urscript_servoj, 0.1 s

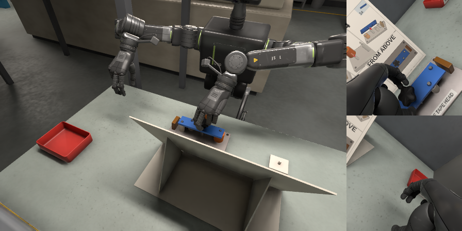R joints 112 64 -78 111 -104 84 -133, 520 -287 993, 0 0 -100, 100 0 0, 54, tips 15 12 125, 23 81 125, 6 81 125, -10 40 66, -22 39 60. L joints 132 28 -111 111 79 -60 71, 507 34 938, -1 0 -100, -95 30 1, 44, tips 15 -17 124, 24 -76 125, 6 -77 125, -10 -40 66, -21 -39 60. Torso joints 177. Base. Camera 1004 149 1426, -66 -32 -68, -44 90 1
servoj([1.9560, 1.1095, -1.3645, 1.9367, -1.8138, 1.4689, -2.3222]) # right
rq_move(111) # right
set_thumb([0.015, 0.012, 0.125]) # right
set_index([0.023, 0.081, 0.125]) # right
set_middle([0.006, 0.081, 0.125]) # right
set_ring([-0.010, 0.040, 0.066]) # right
set_little([-0.022, 0.039, 0.060]) # right
servoj([2.2984, 0.4888, -1.9420, 1.9352, 1.3859, -1.0404, 1.2350]) # left
rq_move(138) # left
set_thumb([0.015, -0.017, 0.124]) # left
set_index([0.024, -0.076, 0.125]) # left
set_middle([0.006, -0.077, 0.125]) # left
set_ring([-0.010, -0.040, 0.066]) # left
set_little([-0.021, -0.039, 0.060]) # left
set_torso([0.177])
set_base([0.000, 0.000, 0.0000])

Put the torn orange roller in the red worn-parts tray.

rq_move(110) # right
set_thumb([0.016, 0.012, 0.124]) # right
set_little([-0.021, 0.040, 0.059]) # right
servoj([2.3188, 0.3286, -1.9397, 1.8818, 1.4010, -1.3403, 1.7520]) # left
rq_move(137) # left
set_thumb([0.015, -0.018, 0.124]) # left
set_index([0.024, -0.077, 0.125]) # left
set_base([0.000, 0.000, 0.0001])
